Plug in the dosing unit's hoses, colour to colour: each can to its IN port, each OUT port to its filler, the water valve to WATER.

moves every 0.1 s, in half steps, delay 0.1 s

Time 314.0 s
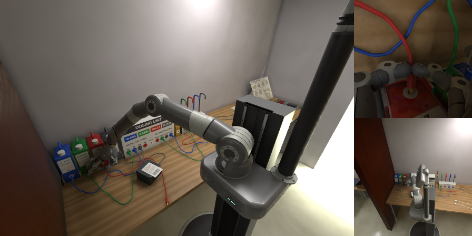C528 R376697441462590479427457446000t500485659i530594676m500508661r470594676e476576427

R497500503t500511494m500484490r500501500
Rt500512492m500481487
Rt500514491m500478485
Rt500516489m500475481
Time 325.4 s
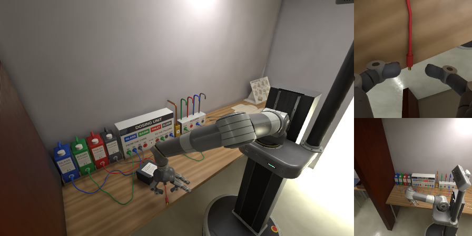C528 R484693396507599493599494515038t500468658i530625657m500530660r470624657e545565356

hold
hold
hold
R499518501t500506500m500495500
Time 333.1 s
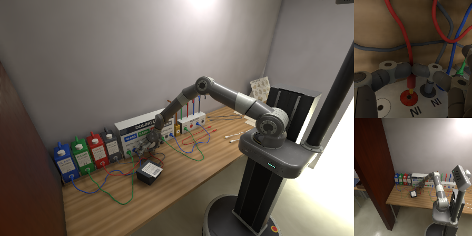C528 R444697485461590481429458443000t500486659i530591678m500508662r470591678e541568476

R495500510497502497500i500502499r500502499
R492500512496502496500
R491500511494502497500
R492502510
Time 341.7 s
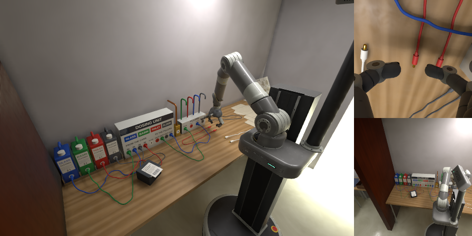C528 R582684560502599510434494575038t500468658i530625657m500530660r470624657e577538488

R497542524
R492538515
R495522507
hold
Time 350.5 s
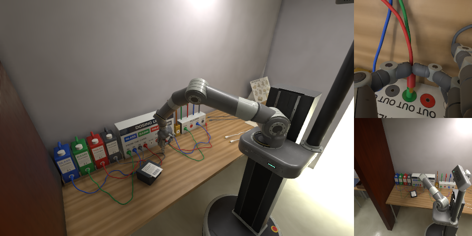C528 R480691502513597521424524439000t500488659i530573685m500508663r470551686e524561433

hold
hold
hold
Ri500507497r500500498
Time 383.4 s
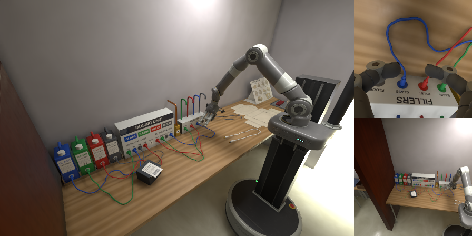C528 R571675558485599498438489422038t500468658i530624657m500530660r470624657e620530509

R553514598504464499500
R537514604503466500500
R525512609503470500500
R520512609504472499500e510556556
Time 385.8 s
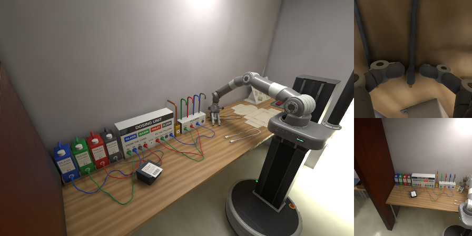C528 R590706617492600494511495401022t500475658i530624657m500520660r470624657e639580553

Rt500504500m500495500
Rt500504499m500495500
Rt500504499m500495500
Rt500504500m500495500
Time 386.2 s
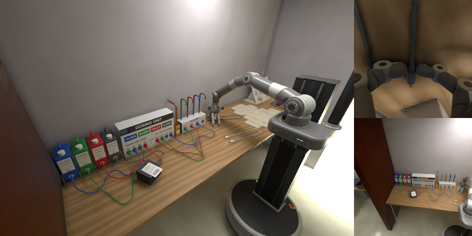C528 R590706617492600494511495401012t500479658i530624657m500514660r470624657e639580553

Rt500504500m500495500
Rt500501499m500498498
Rt500503497i500496504m500493495r500494505
Rt500504497i500493506m500491494r500493506
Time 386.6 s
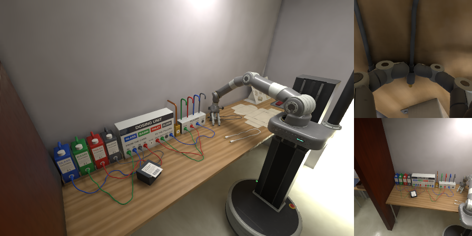C528 R590706617492600494511495401007t500481658i530624657m500511661r470624657e639580553

Ri500493506r500493506
Rt500506498i500492506m500493498r500492506
Ri500492506m500493497r500492506
R500496500t500506498i500492506m500491496r500492506
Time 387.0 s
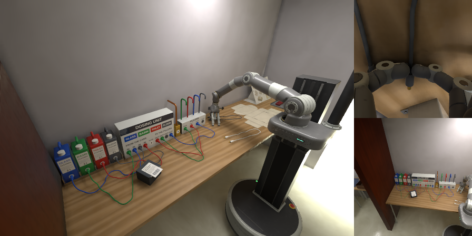C528 R590706617492600494511495401002t500483657i530617663m500508658r470617663e639580553

R500476500500506500500t500508497i500492505m500489494r500492505
R501452499500512500500i500492505m500488494r500492505
R503430494500514500500t500508496i500492505r500492505
R508418490500516500500t500508496i500492505m500487493r500492505
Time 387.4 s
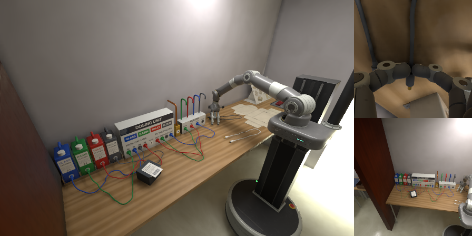C528 R590702617492600495508495400001t500484657i530609669m500508659r470608670e640575552

R518414475500516500500t500509495i500492504m500486491
R532412461497514500500t500511494m500483489r500497501
R544410447497512500500t500509495i500496502m500486491r500499500
R551412438497510500500t500511494i500496502m500483489r500499500
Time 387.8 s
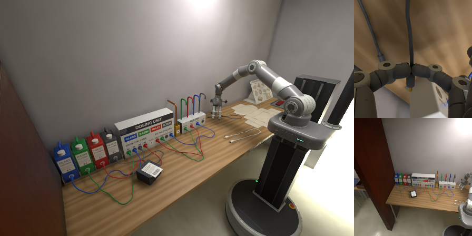C528 R594682612491599496495496400000t500484658i530598675m500508660r470599675e644555547

R552414432497510500500t500512493i500497501m500480487r500497501
R552412432496510498500t500514492m500478485
R553412433496508498500t500516491m500476483r500497501e522412426
R553414433496508498500t500518489m500473480r500498501e513418416
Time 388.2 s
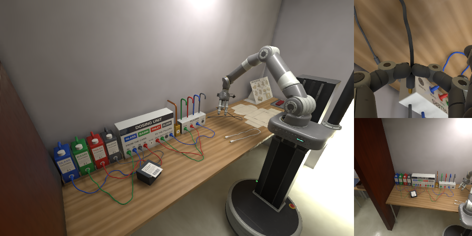C528 R605662597490599497487495401000t500485658i530594676m500508660r470597676e653531534

R550412433496510498500e515426412
R550410436497510500500e515432406
R547410439497510500500e519440408
R544408441496510498500e522448408
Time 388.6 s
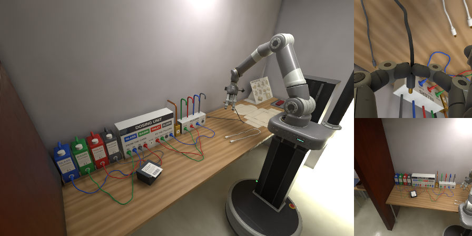C528 R617642583489599497480495402000t500485658i530594676m500508661r470595676e657514514

R543408446497510497500e527456411
R540408448497510497500e531462412
R538406450497512500500e533468414
R535404449497512500500
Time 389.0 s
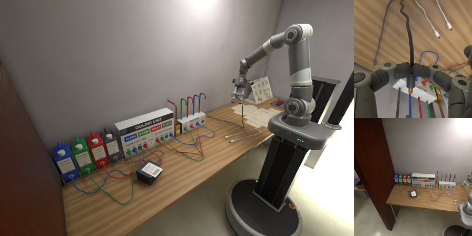C528 R626622570490599497472494404000t500485658i530594676m500508661r470595676e664503492

R535404452497512497500
R536404454497512497500
R534404454497510500500
R534404454497510500500
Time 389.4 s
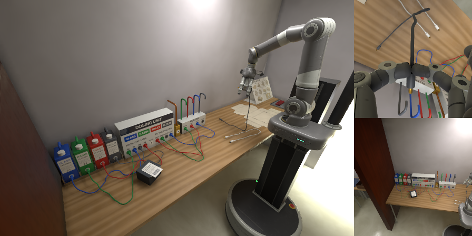C528 R634601559489599498462494408000t500485658i530594676m500508661r470595676e674498473

R535408455497512497500
R532414458497510497500
R523432469499508499500
R515454481499506499500
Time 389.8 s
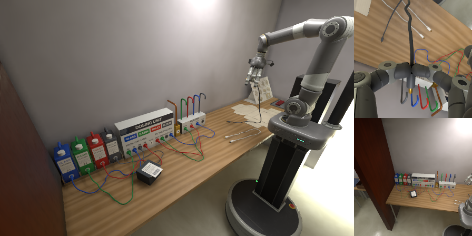C528 R642581549489599499455494411000t500485658i530594676m500508661r470595676e684498458

R508476490
hold
hold
hold
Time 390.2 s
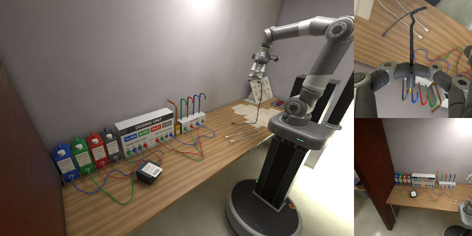C528 R644574546489599499452494412000t500485658i530594676m500508661r470595676e686499454

hold
hold
hold
hold
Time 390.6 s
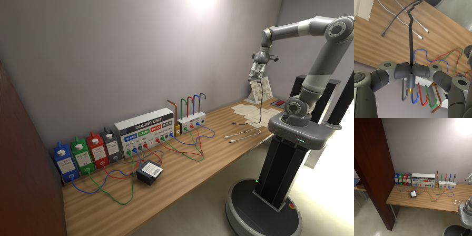C528 R644574546489599498452494412000t500485658i530594676m500508661r470595676e686499455

hold
hold
hold
hold
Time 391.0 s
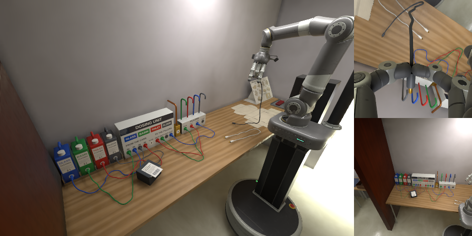C528 R644574546489599498452494412000t500485658i530594676m500508661r470595676e686499455

hold
B503500500
B513500500
B528500500
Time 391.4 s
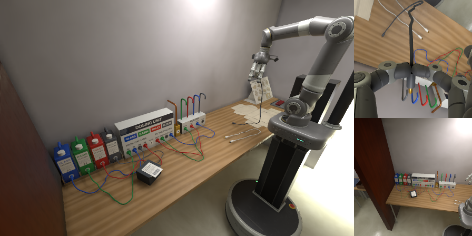C528 R644574546489599498452493412000t500485658i530594676m500508661r470595676e685499454

B542500500
B550500500
Rt500515490i500499501m500475482r500499500 B550500501
Rt500512493i500496502m500480487r500496502 B544500501
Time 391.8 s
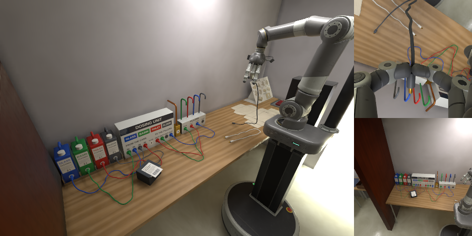C528 R630574536489599498452493412000t500485658i530594676m500508661r470595676e672499445

Rt500509495i500495502m500485491r500495502 B532500500
Ri500498501r500498501 B516500500
Ri500501499r500501499
R507500505499500501500
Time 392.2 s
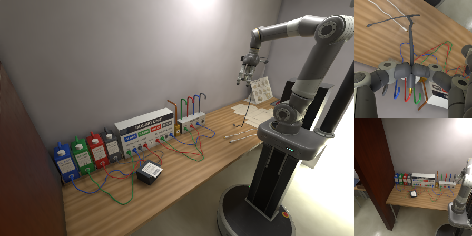C528 R617574527490599499453494412000t500485658i530591678m500508661r470591678e660499436

hold
Ri500502499r500502499
hold
hold
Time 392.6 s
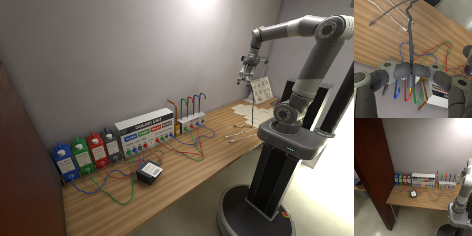C528 R618574527489599498453493412000t500485658i530593677m500508661r470593677e660499436

hold
hold
hold
hold
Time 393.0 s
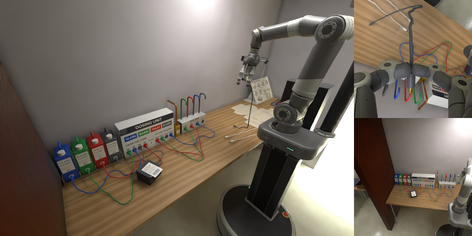C528 R618574527489599498453493412000t500485658i530593676m500508661r470593676e660499436

hold
hold
R482516495500502500500
R462534491500504500500
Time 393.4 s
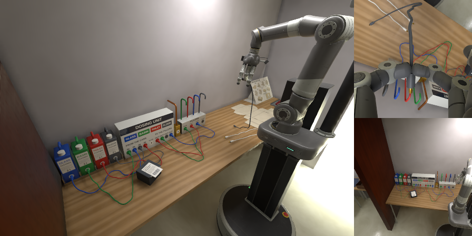C528 R618574527489599498453493412000t500485658i530593676m500508661r470593676e660499436

R440552487501504499500t500510494i500501500m500484490r500501500
R423566483501506499500t500512493m500481488
R413574478501508499500t500513492m500479486
R411578478503508500500t500515491m500476484
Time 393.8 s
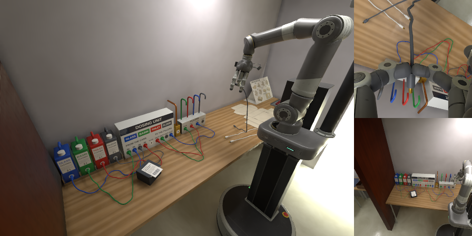C528 R606585525490599499449494414000t500485658i530595676m500508661r470595676e658498439

R411580478503508500500t500517489m500474481
R409580477503508500500t500518488m500472479
R408580478503508500500
R408580478503508500500
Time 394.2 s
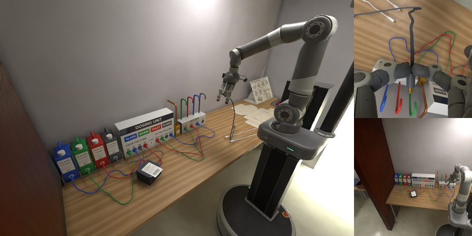C528 R586603520491600501444496418000t500485658i530595676m500508661r470595676e650498448

R408578478504508502500
R408578478504508502500
R411578478501508501500
R411580478501508501500e426526553
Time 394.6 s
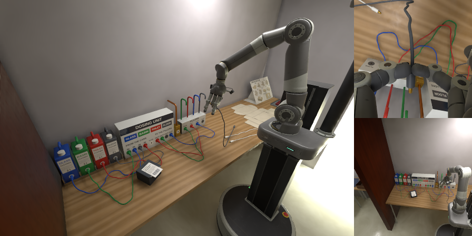C528 R566621515493600503438498421000t500485658i530595676m500508661r470595676e636500460

R408580478503508500500
R408580478503508500500
R408580478501508501500
R409580480501508501500
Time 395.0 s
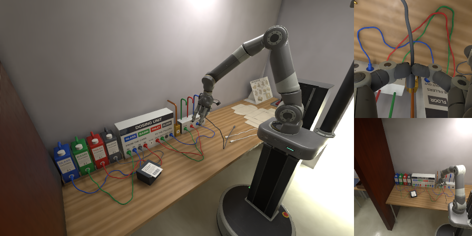C528 R545639510494600505433500426000t500485658i530595676m500508661r470595676e617508470

R409578480504508502500
R408578478504508502500
R409580477503506500500
R409580480503508500500
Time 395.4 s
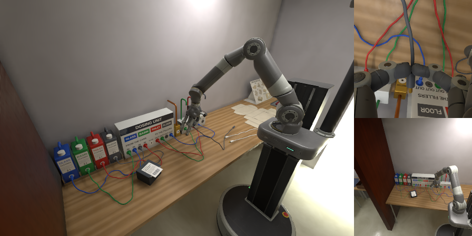C528 R525657505495600506428501430000t500485658i530595676m500508661r470595676e596520474

R408580481501508501500
R408578481501508501500
R413576487503508500500
R418570493503506500500
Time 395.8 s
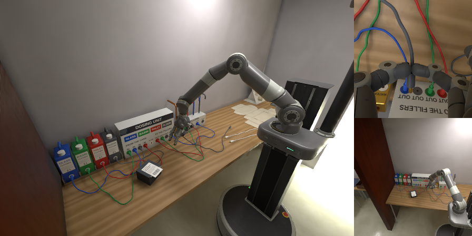C528 R508673501497600507425502434000t500485658i530595676m500508661r470595676e577539474

R431556511
R446542527
R461530535
R471522534500502503500
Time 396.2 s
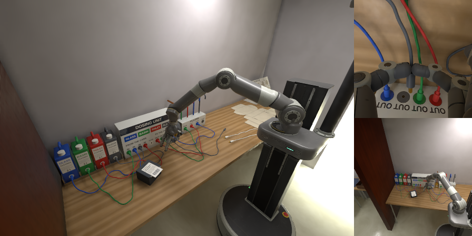C528 R491687501499600508422504437000t500485658i530595676m500508661r470595676e566558474

R483510520t500517489i500499500m500473481r500499500
R495502507501500501500t500514491i500497501m500478485r500497501
Rt500511494i500495502m500483489r500495502
Rt500510495i500498501m500485491r500498501
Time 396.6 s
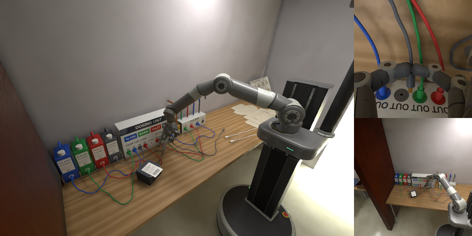C528 R486691507498600508422503438000t500485659i530593677m500508661r470593677e564565476

Ri500501500r500501500
Rt500510494i500509496r500509496
Ri500517492r500517492
Ri500516491r500516491
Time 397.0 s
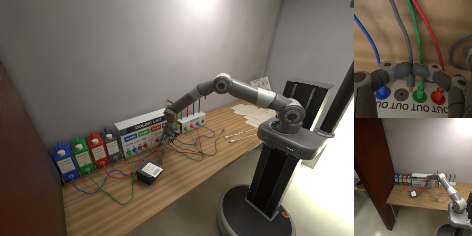C528 R486691507497600509422503438000t500485659i530594677m500508662r470594677e564564476

Ri500516490r500516490
Ri500515489r500515489
Ri500515489r500515489
Rr500511491
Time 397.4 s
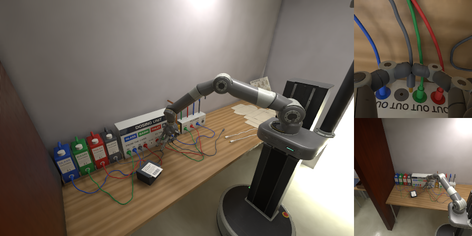C528 R486691507497600509422503438000t500485659i530613666m500508662r470613666e564564476

Ri500508494r500508493
hold
hold
R508514509
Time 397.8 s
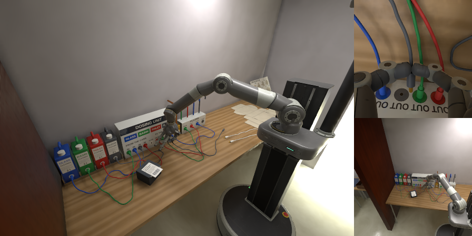C528 R486691507497600509422503438000t500485659i530625656m500508662r470625656e564564476

R515528519
R510530526
R498522531
R491512529
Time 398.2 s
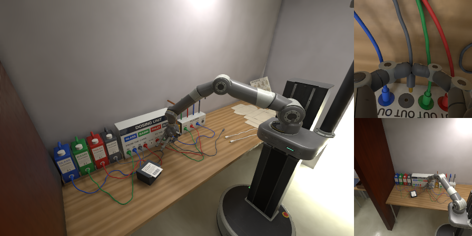C528 R488695510498600509422504438000t500485659i530626656m500508662r470626655e564567478

R486504526
R489498515
R497500506
hold
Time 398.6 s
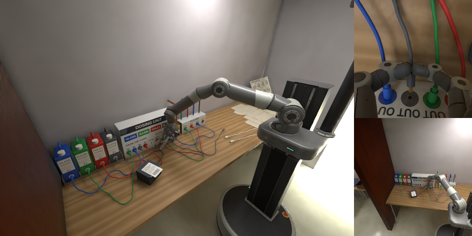C528 R486697515498600509422504438000t500485659i530626656m500508662r470626655e564572481

hold
hold
R496498504499502499500
R493496507494502497500
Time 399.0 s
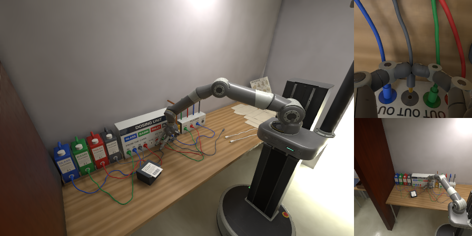C528 R486697515498600509422504438000t500485659i530626656m500508662r470626655e564572481

R491496508493502495500
R492498510493504495500
R492498510494504497500
R492500510496502496500
